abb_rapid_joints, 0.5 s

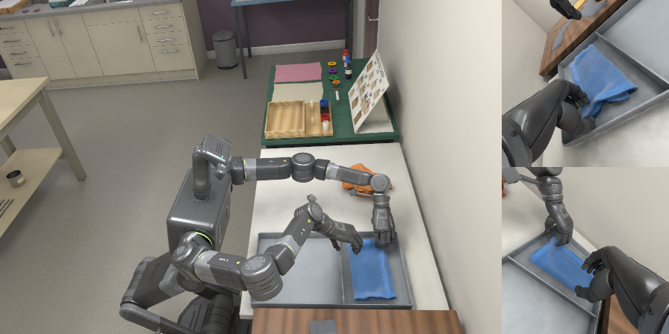R joints 127 29 -107 107 70 -65 76, 555 -49 153, 8 1 -100, 98 17 9, 36, tips 15 21 125, 20 73 125, 4 73 126, -12 73 121, -27 75 110. L joints 97 14 -86 33 124 -74 -74, 674 89 35, 1 -7 -100, -7 100 -7, 29, tips 15 -25 124, 21 -69 125, 4 -69 125, -12 -70 121, -28 -72 109. Torso joints 167. Base. Camera 544 -1050 1305, -21 76 -61, 98 17 -13
T_ROB_R: MoveAbsJ [127.2,29.1,-106.8,107.5,69.9,-65.1,75.9], vmax, fine, tool0;
T_ROB_R: g_MoveTo 36.5;
T_ROB_R: Set_thumb [15.5,21.3,124.5];
T_ROB_R: Set_index [20.5,72.9,125.0];
T_ROB_R: Set_middle [3.6,72.7,125.7];
T_ROB_R: Set_ring [-12.5,73.4,121.5];
T_ROB_R: Set_little [-27.1,74.9,109.5];
T_ROB_L: MoveAbsJ [96.6,14.4,-85.8,33.0,124.2,-74.1,-73.9], vmax, fine, tool0;
T_ROB_L: g_MoveTo 29.5;
T_ROB_L: Set_thumb [15.2,-24.8,124.0];
T_ROB_L: Set_index [21.1,-69.2,125.0];
T_ROB_L: Set_middle [4.0,-69.3,125.0];
T_ROB_L: Set_ring [-12.0,-69.9,121.1];
T_ROB_L: Set_little [-27.8,-71.7,108.9];
Set_torso [167.2];
Set_base [0.0,0.0,0.0];

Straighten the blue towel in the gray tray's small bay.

T_ROB_R: g_MoveTo 36.3;
T_ROB_R: Set_thumb [15.4,21.4,124.5];
T_ROB_R: Set_middle [4.0,73.0,125.1];
T_ROB_R: Set_ring [-12.9,72.7,122.2];
T_ROB_R: Set_little [-27.0,75.1,109.5];
T_ROB_L: MoveAbsJ [96.3,14.4,-85.7,33.2,124.0,-73.8,-73.9], vmax, fine, tool0;
T_ROB_L: Set_thumb [15.3,-24.5,124.0];
T_ROB_L: Set_index [21.1,-69.7,125.2];
T_ROB_L: Set_middle [4.0,-69.1,125.1];
T_ROB_L: Set_ring [-12.1,-69.7,121.1];
T_ROB_L: Set_little [-27.7,-71.5,108.9];
Set_base [0.0,0.1,0.0];
